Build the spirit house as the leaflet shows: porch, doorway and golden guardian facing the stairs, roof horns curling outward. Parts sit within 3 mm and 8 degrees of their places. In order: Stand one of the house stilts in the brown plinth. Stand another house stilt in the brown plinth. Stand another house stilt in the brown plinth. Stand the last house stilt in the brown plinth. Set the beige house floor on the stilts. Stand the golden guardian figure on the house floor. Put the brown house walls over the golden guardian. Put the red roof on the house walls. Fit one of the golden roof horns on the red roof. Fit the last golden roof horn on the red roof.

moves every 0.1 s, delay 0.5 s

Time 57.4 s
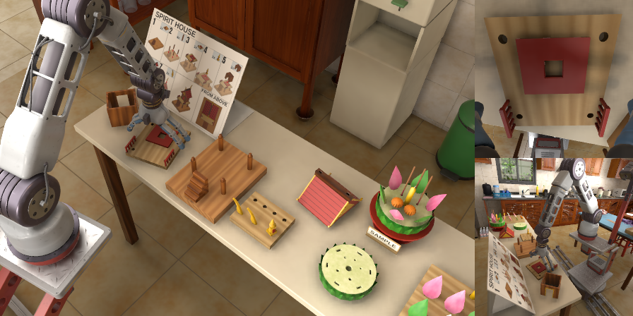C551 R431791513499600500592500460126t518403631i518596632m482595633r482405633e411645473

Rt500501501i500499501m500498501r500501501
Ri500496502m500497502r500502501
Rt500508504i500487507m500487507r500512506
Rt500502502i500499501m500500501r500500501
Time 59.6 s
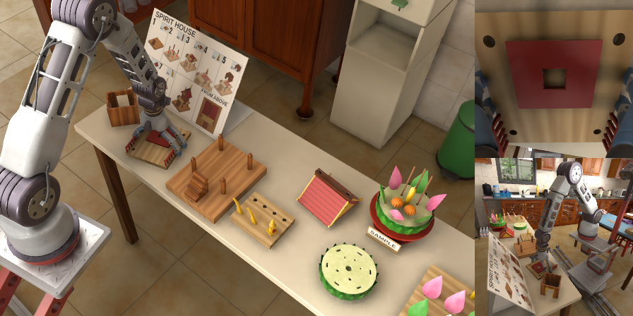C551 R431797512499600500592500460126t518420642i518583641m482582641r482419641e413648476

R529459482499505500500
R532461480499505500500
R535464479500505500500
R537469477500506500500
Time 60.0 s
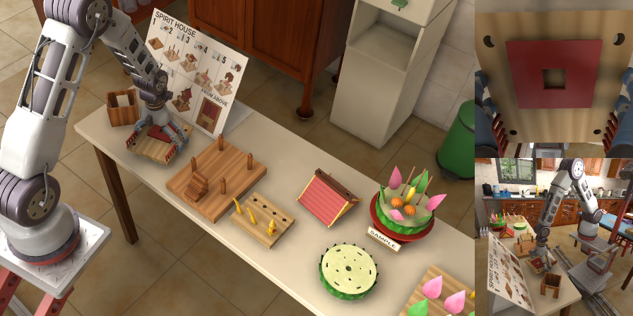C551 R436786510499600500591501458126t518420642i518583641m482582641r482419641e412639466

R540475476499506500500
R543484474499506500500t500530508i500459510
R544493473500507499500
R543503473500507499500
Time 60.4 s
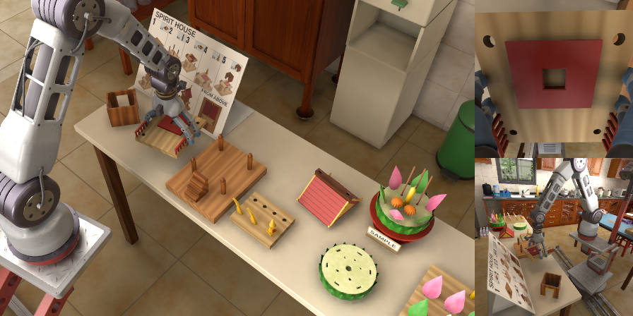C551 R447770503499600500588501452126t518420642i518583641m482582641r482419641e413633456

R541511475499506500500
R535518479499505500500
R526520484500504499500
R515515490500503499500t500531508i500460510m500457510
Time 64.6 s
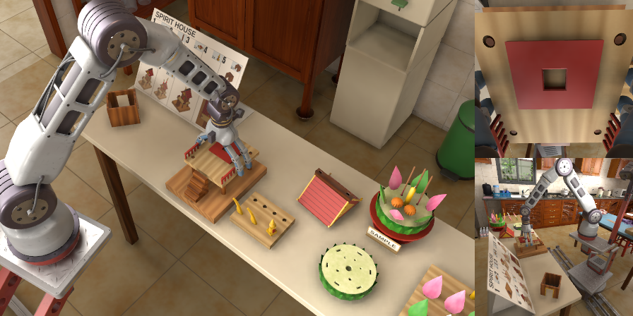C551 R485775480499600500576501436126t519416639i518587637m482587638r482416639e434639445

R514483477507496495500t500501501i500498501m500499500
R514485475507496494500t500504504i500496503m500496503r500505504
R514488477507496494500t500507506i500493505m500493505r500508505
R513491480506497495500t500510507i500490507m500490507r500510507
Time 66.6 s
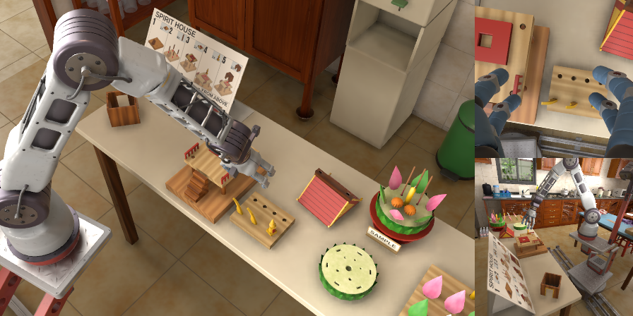C551 R505757449520591537587501451092t518442647i518550647m482550647r482451647e431629414

R516511476508496496500t500509500i500489500m500489500r500505500
R516514474509496496500t500510500i500495500m500495500r500505500
R517517474510495496500t500510500i500496500m500496500r500503500
R514518478508496496500t500511500r500503500
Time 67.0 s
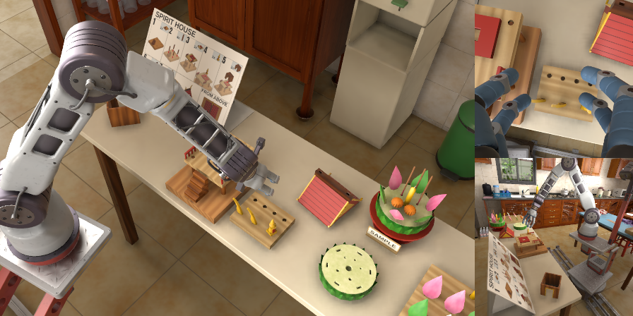C551 R509758443522586545589501454070t518452647i518538647m482539647r482463647e435631410

R511517483506498497500t500503499i500494499m500493499r500505499
R506513490504499498500t500511496i500482494m500482494r500518494
R503509495t500503500i500501500m500500499r500500501
R500504499t500505500i500497499m500497499r500504499
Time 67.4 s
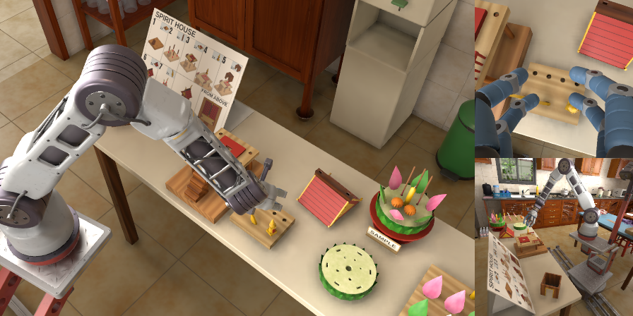C551 R516763433524579557591501459046t518464647i518526647m482526647r482473647e444637401

Rt500498502i500510503m500509503r500491503
Rm500506502
hold
Ri500502500
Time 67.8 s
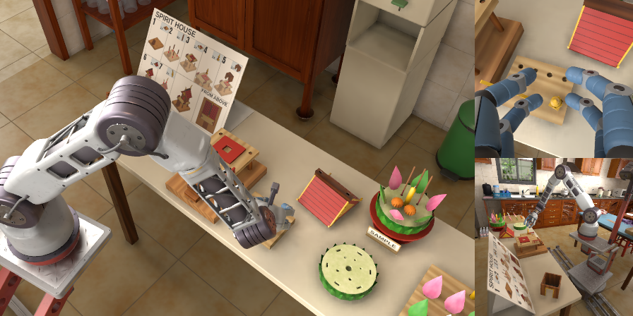C551 R521770426525571566593501463023t518476645i518515644m482515644r482484644e452647393

R500503501r500499500
R501507502
R501513502501501500500
R501518502t500502500i500499500m500498500r500503500
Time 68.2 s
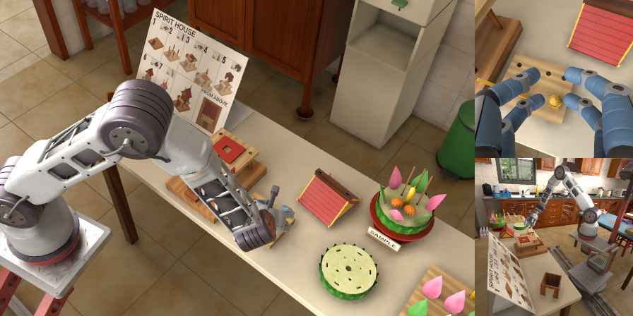C551 R521770426525571565593501463029t518476646i518522646m482521646r482479646e452647393

R501522501t500505500i500496500m500495500r500506500
R501522500t500505500
R500518499t500505500i500496500m500495500r500506500
R499512500t500505500i500496500m500495500r500506500
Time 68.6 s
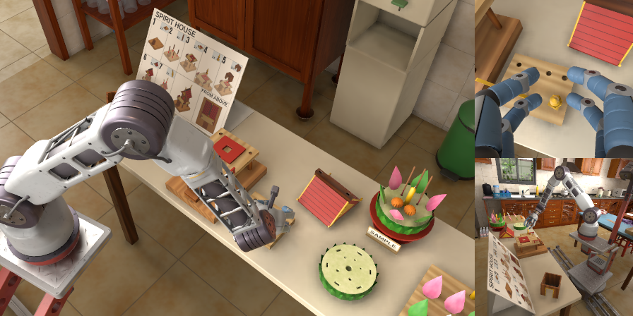C551 R521772426525571565593501463032t518476647i518524646m482524647r482476647e454649393

R499506500t500505500i500496500m500495500r500506500
R500502500t500505500i500496500m500495500r500506500
Rt500505500i500496500m500500499r500501499
Rt500505500i500496500m500500499
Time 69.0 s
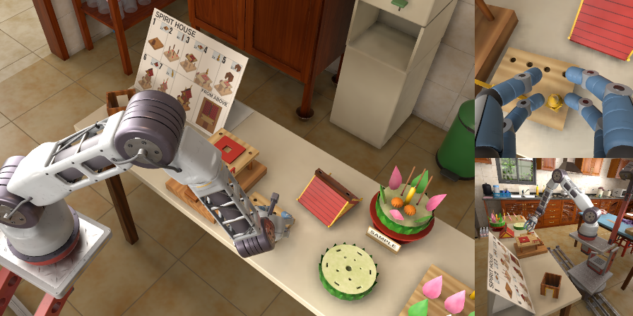C551 R521781427526571566593501462024t518481647i518521646m482520647r482481647e459655392

Rt500505500i500496500
Rt500505500i500496500
Rt500505500i500496500m500500501
Ri500495500m500500501
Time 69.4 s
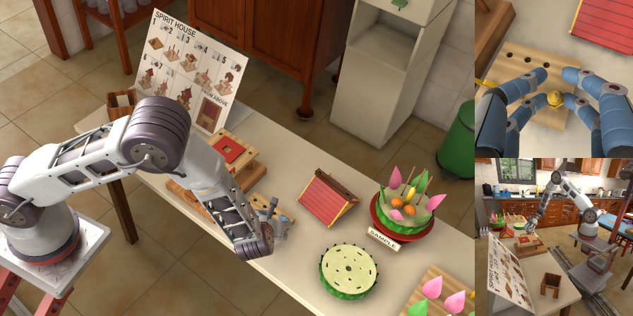C551 R521784427526571566593501462013t518487647i518516646m482516647r482485648e460656392

Ri500495500m500499500
Ri500495500m500499499r500500501
Rt500502499i500498499m500497499r500501500
Rt500505498i500494497m500492498r500507498
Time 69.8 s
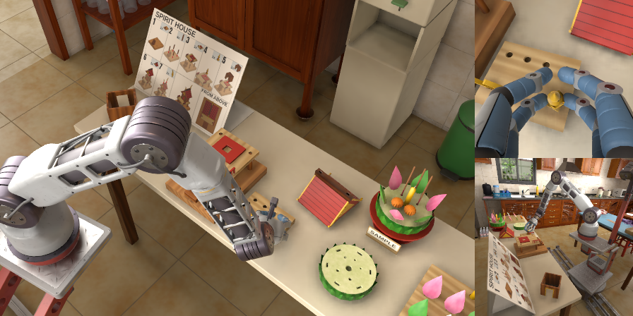C551 R521784427526571566593501462004t518492647i518512646m482517646r482485647e460656392

R500497500i500495497m500493498r500506498
R500493501
R498486503499502501500
R497481507498504502500i500495498
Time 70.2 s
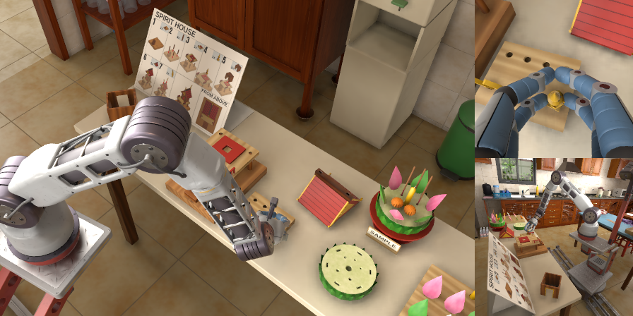C551 R521784427526571566593501462000t518495647i518508647m482518647r482485647e460656392

R494478512496508504500
R491477517494511506500
R489476521493513506500
R488477524493515506500t500503498i500496498
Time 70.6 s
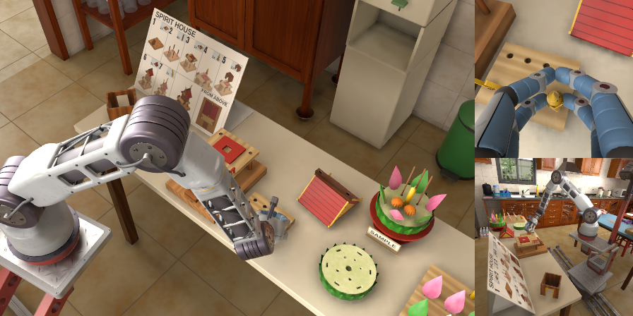C551 R521782427526571566593501462000t518496647i518508646m482516647r482485647e458653393

R487478525493516505500
R486479525494517504500
R486481525495517503500
R486483526495517502500
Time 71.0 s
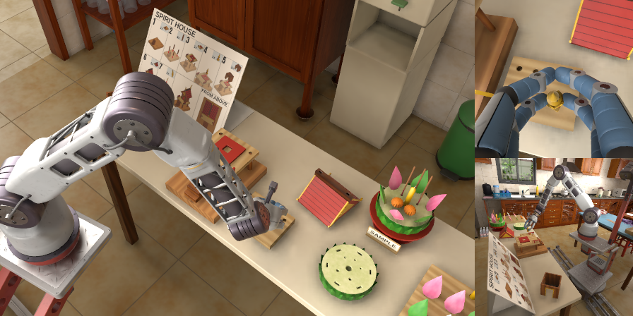C551 R519774431528576559588504452000t518496647i518508646m482516647r482485647e451645398

R486485526495518501500t500502499
R486486527496518500500
R486488527498518499500
R485491527498518498500
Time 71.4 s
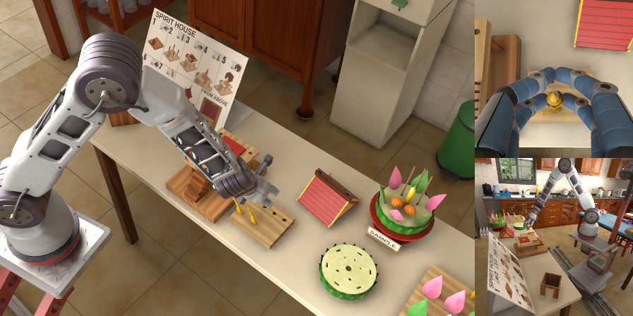C551 R513763442535584541572504430000t518496646i518508646m482516647r482485647e436631412

R485493526499518497500
R486494527500518496500
R486496527500518495500
R485498527501517494500
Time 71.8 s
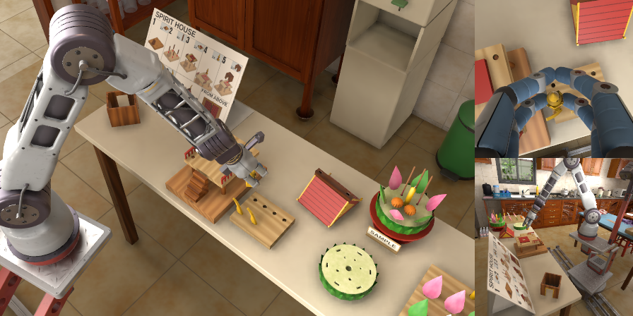C551 R508758452542587527554500416000t518496646i518508646m482516647r482485647e427627420

R485500527501517493500
R486502527502517492500
R486505527502516492500
R486506525502515492500
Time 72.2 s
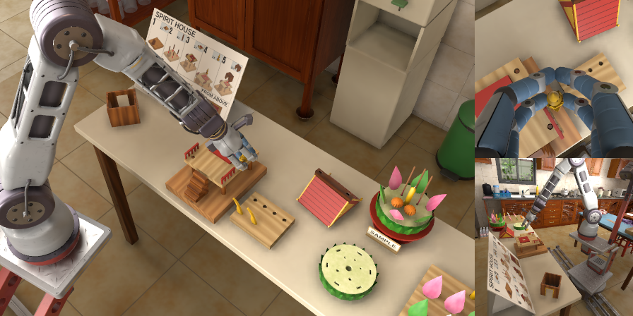C551 R502754463551585513529497404000t518495646i518508646m482516647r482485647e420624429

R488509521502512492500
R491510516502509493500
R494510510502506496500i500497499
R497508505501503498500
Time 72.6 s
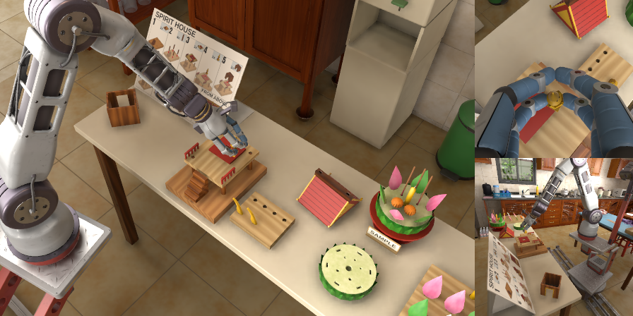C551 R496754474561579499503496400000t518495646i518508646m482516647r482485647e416626440

hold
hold
R500500500
hold
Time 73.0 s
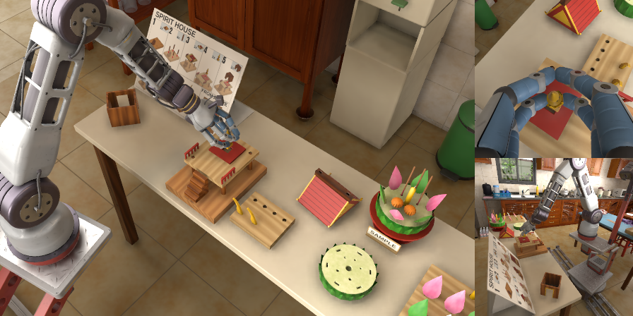C551 R490758483569571489484500401000t518495646i518508646m482516647r482485647e415632453

hold
R500501500
R501502499500499500500
R501503499
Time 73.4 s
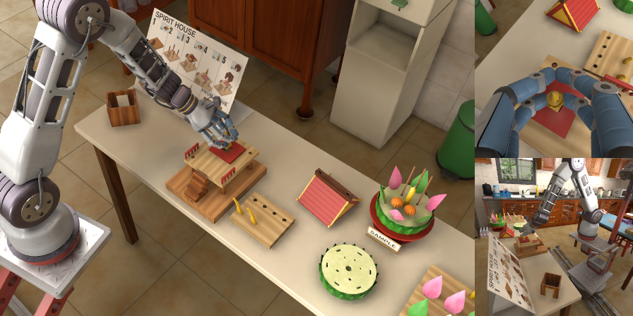C551 R490759484570571488482501402000t518495646i518508646m482516647r482485647e416633454

R501504499500498500500
R501504499
R501504498
R501505499
R500505500
R500505500
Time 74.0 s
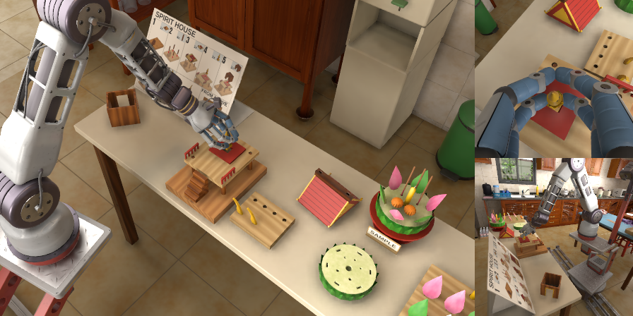C551 R490760484570571489483501401000t518495646i518508646m482516647r482485647e416633454

R500505500
R500504500
R500502500
R500502500r500505498
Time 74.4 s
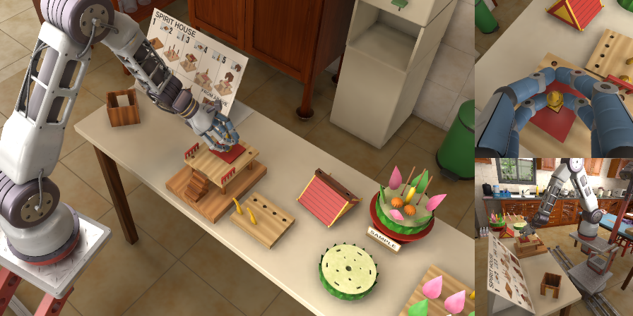C551 R491762483570571490484501401000t518495646i518508646m482516647r482485647e418634455

hold
R500500500
hold
hold
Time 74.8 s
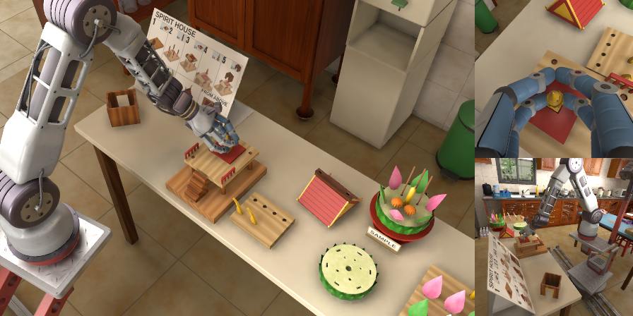C551 R491764483570571490484501401000t518495646i518508646m482516646r482485647e418635456

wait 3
Rt500501499m500495499
Rt500494500i500503500m500499499r500501499
Rt500486501i500511501m500504500r500495500
R500500500t500483501i500515501m500506500r500493500
R500497500m500506500r500493500
R500492500i500506500r500496500
R500486500
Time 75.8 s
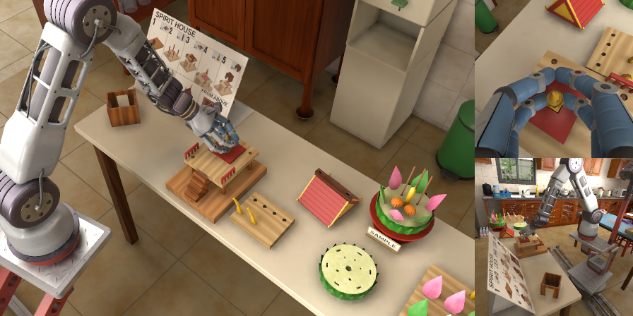C551 R491764483570571490484501401000t518495646i518508646m482516646r482485647e418635456

R500481500
R498479501499498500500t500501499
R496481502498495501500t500499499i500501499m500501500r500498500
R494488504496491502500t500495500i500505500m500505500r500495500
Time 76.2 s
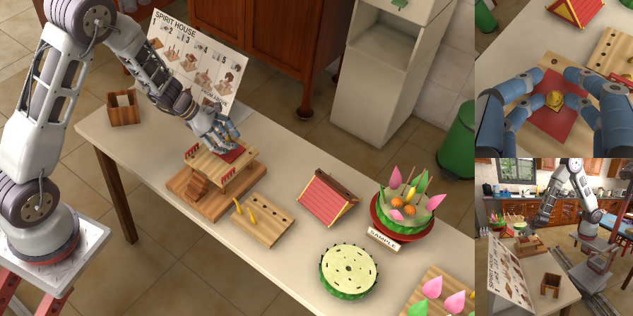C551 R491763483570571490484501401026t518479647i518521647m482521646r482479646e418635456

R491495506495487502500t500492500i500508500m500508500r500492500
R489500508494484502500t500490500i500511500m500511500r500490500
R488501508493483502500t500489500i500511500m500511500r500489500
R487502508492483502500t500489500i500512500m500512500r500488500
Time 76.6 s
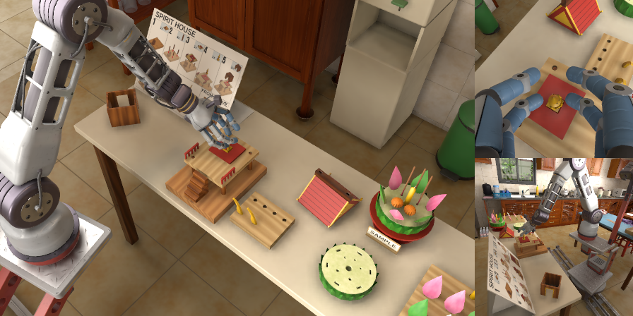C551 R490756484570571490485501401029t518477647i518523647m482522646r482478646e414631452

R487503508492483502500t500489500i500512500m500512500r500488500
R487503508493482502500t500489500i500512500m500512500r500488500
R487503508493482502500t500489500i500512500m500512500r500488500
R487502508493483502500t500489500i500512500m500512500r500488500
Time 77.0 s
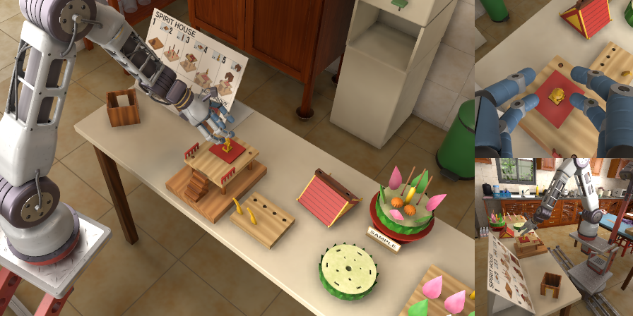C551 R486753487569573499507492401047t518468646i518531647m482531646r482469647e410627448

R488503508492483502500t500489500i500512500m500512500r500488500
R488503508493482502500t500489500i500511500m500511500r500488500
R487503508493482501500t500489500i500511500m500511500r500488500
R487502508493482501500t500491500i500509500m500509500r500490500
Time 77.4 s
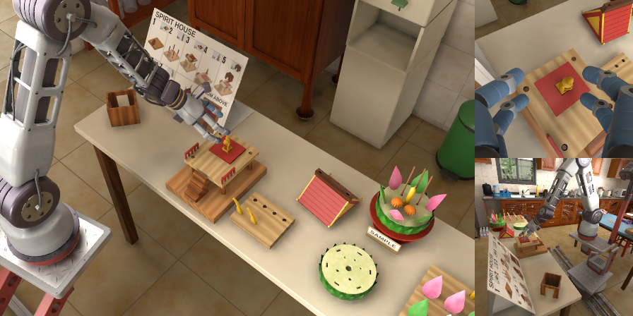C551 R481754490566574507529483406072t518456647i518544647m482544647r482457647e409626447

R487502508493482501500
R488502508493482500500
R487503509493482500500m500501500
R487503509494483500500
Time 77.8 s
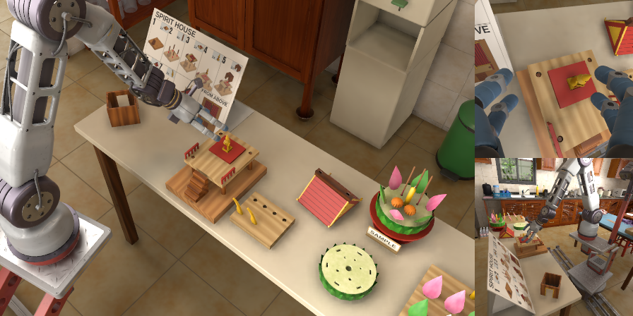C551 R475756494561578516556473421104t518440647i518560647m482560647r482440647e407625446

R487502508494483500500
R488503508493482500500
R488503508493482500500
R488503508494482500500
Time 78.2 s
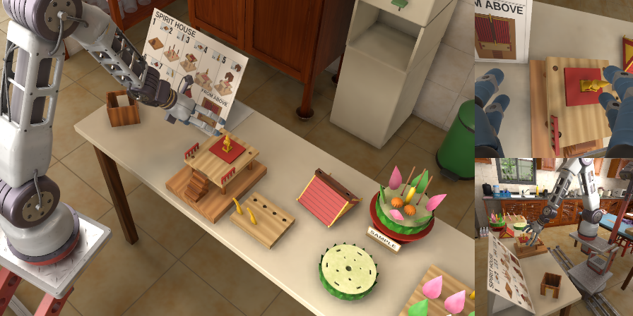C551 R470756497556580523572467439118t519433647i518567647m482567647r482432647e406624445

R487502508494482499500
R487502508493482499500
R488502508493482499500
R488503509494482499500
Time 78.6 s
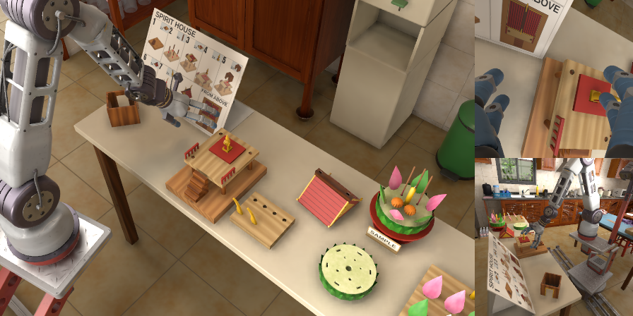C551 R463758501548583529586461467119t519433647i518567647m482568647r482432647e405624445

R488503509494482499500
R488502509494482499500
R488502508494482498500
R488502508494482498500
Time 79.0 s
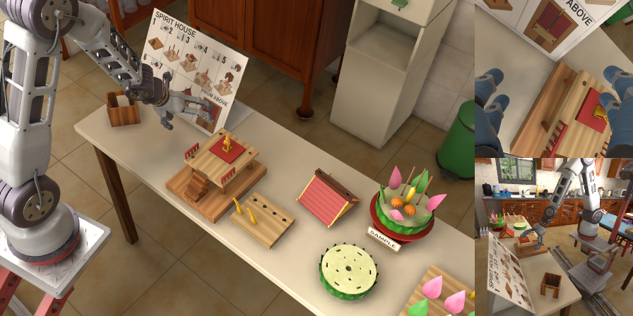C551 R458759505541585533591458495119t519433647i518567647m482568647r482432647e404624445

R488502508495482498500
R488502509495482498500
R488503509495482498500
R488502509495482499500
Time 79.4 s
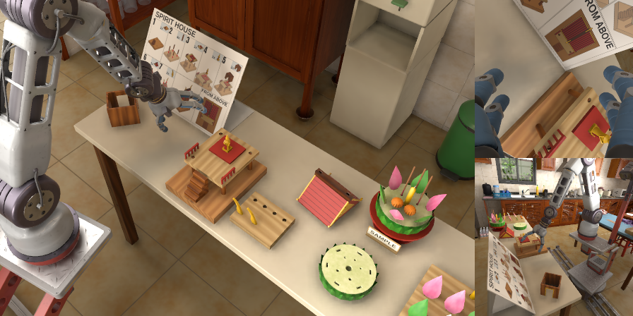C551 R452760509533588535587458524119t519433647i518567647m482568647r482432647e403624446

R488501509495482499500
R488502508496481498500
R488503508496481498500
R488502509497481498500
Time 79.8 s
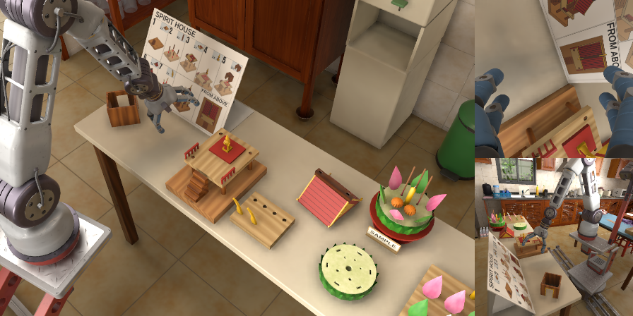C551 R447762512526589536576458549119t519433647i518567647m482568647r482432647e403625448

R488502509497482498500
R488502508497482498500
R488502508497481498500
R488502509497481498500
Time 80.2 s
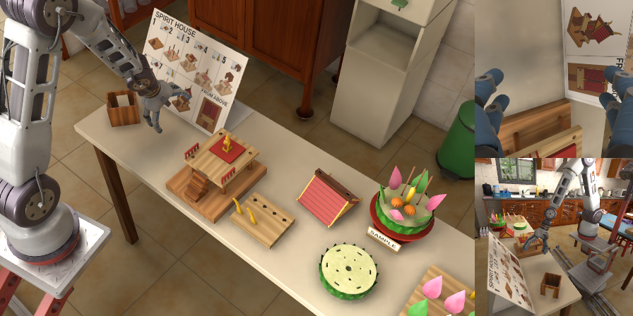C551 R441763516519591536558460571119t519433647i518567647m482568647r482432647e403625450

R488502509497481498500
R488502508498481498500
R489503508498482498500
R489503509497482497500
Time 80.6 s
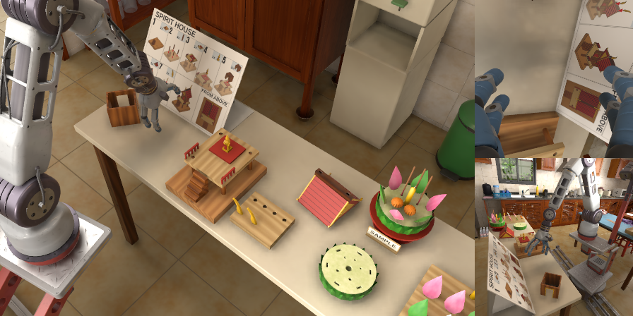C551 R437764519512592536538462584119t519433647i518567647m482568647r482432647e402626451

R488502509497481497500
R488502508498481498500
R489502508498481498500
R488503508497481497500
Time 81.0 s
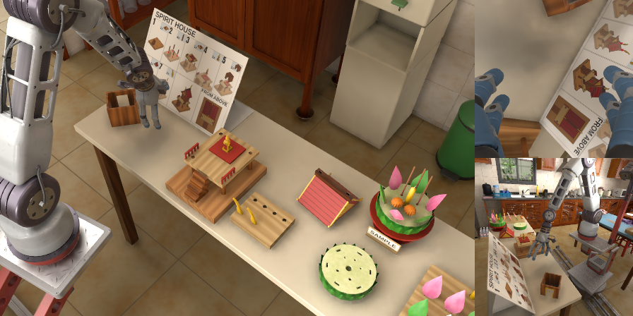C551 R431765523504594535508465593119t519433647i518567647m482568647r482432647e402628455

R488503508497482497500
R489502508498482497500
R489502508498481497500
R488502509497481497500
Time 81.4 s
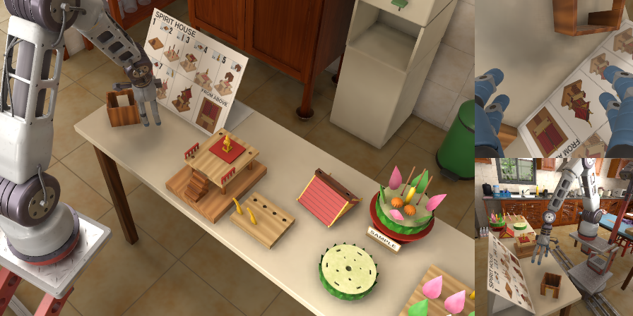C551 R426766526499595532484468593119t519433647i518567647m482568647r482432647e402629457

R488503508497482497500
R488502508498482497500
R489502508498481497500
R489502508497481497500
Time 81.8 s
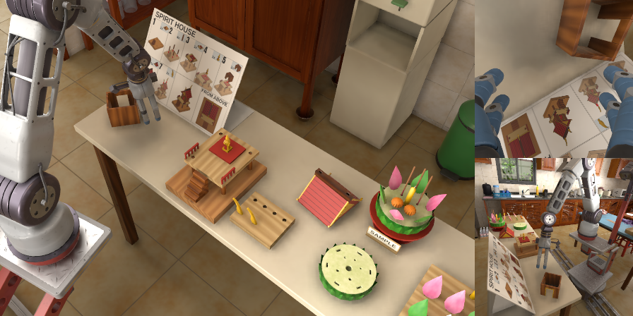C551 R421767529495596527457473586119t519433647i518567647m482568647r482432647e400630460

R488503508497482497500
R488503508498482497500
R488502508498481497500
R489502509497481496500
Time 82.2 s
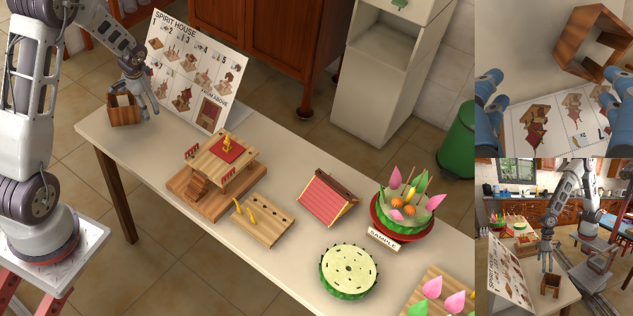C551 R415768533492597521431479569119t519433647i518567647m482568647r482432647e398633465

R489502508497482496500
R488502508498482496500
R488502508497482497500
R488503508497481497500
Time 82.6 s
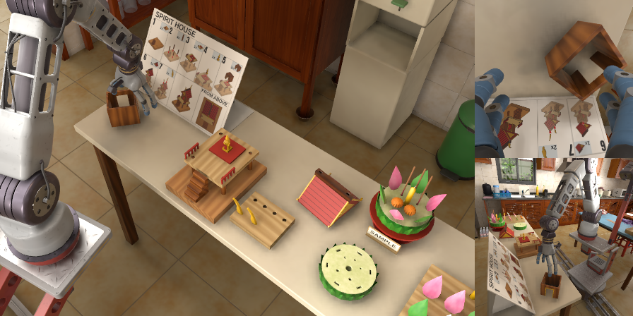C551 R410769536492598515414485548119t519433647i518567647m482568647r482432647e396635469

R489503508497481496500
R488502508497482496500
R489503507497483496500
R490505506498485497500
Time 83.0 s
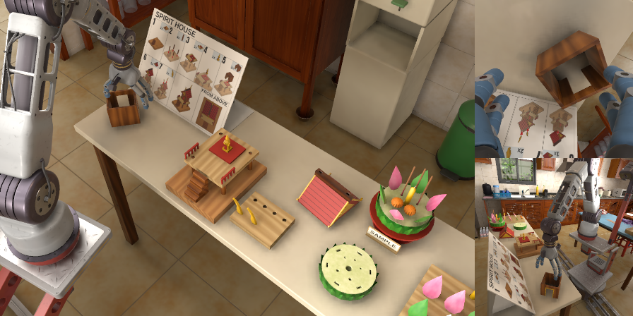C551 R405770539494599509403492523119t519433647i518567647m482568647r482432647e393637473

R492507505498489498500
R496505504499494499500
hold
hold
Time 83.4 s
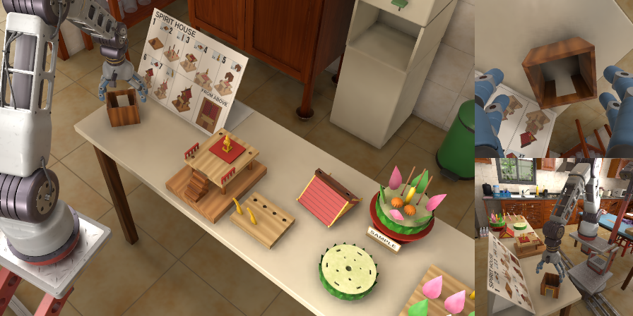C551 R401771543497600503400498496119t519433647i518567647m482568647r482432647e389640477

hold
R499503500500499499500
R499505500
R499504500499499500500
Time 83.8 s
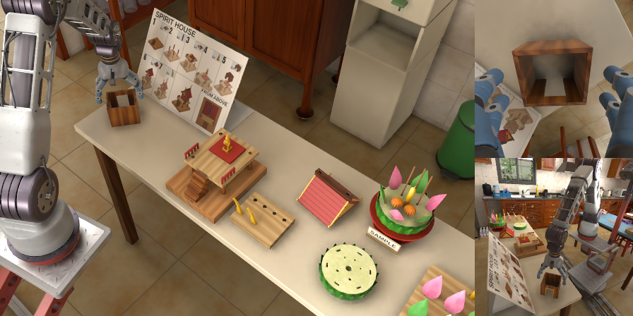C551 R398773545500600501402500482119t519433647i518567647m482568647r482432647e388642479

hold
hold
hold
R500503500
R500506500
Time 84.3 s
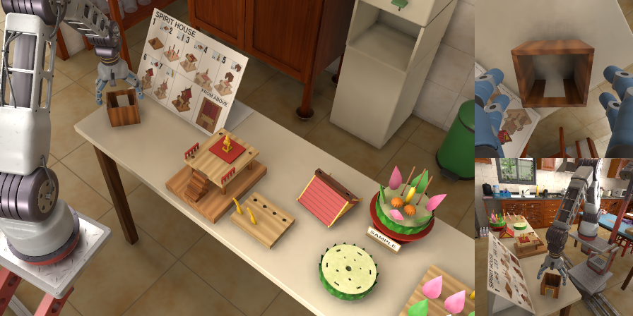C551 R398775544501600501402501481119t519433647i518567647m482568647r482432647e387643480

R500511500
R500515501t500502500i500499500m500499500r500501500
R500517501499500499500t500504500i500496500m500496500r500504500
R500516500
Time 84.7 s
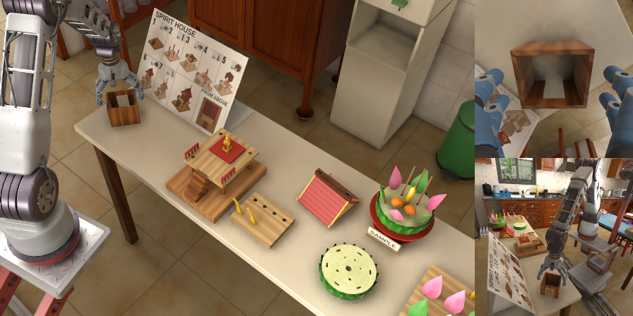C551 R398775544500600500402500480119t519433647i518567647m482568647r482432647e387643480

R500512500t500502501i500497501m500496501r500504501
R500508500t500508501i500488502m500487502r500512502
R500503500500501500500t500500499i500500499m500500499r500501500
Rt500504501i500493501m500492501r500507501
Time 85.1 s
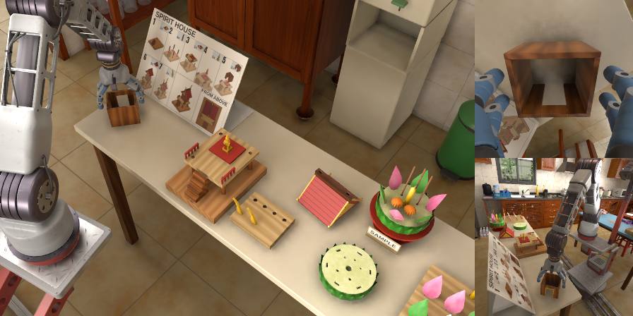C551 R398780545500600500402500480117t519434647i518567647m482567647r482433647e388645482

Rt500496499i500506498m500506498r500495498
Rt500499500i500502499m500501499r500497499
Rt500502499i500499499m500499499r500500499
Rt500506499r500503499
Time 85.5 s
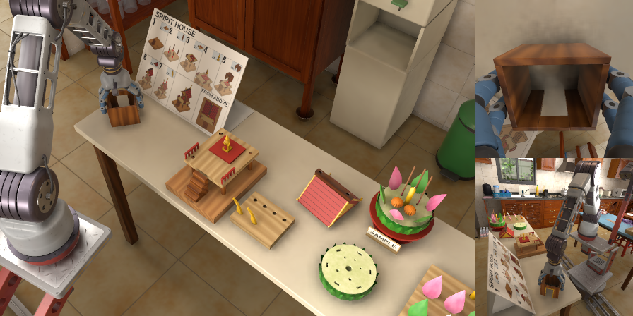C551 R398785545501600499402501481101t519441647i518557648m482557648r482442648e388649485

Rt500506500i500496500m500495500
Rt500504500i500496500m500495500r500504500
Rt500498500i500496500m500499500r500505500
Ri500496500m500501500r500505500
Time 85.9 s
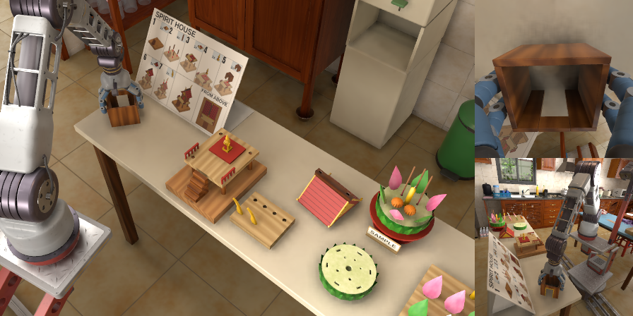C551 R398785545501600499402501481103t519440647i518559647m482558647r482440647e388649485

Rt500503501i500495501m500493501r500506501
Rt500512501i500483501m500481501r500517501
Rt500519501i500473500m500471499r500528500
Rt500519500i500472499m500471499r500530499
hold
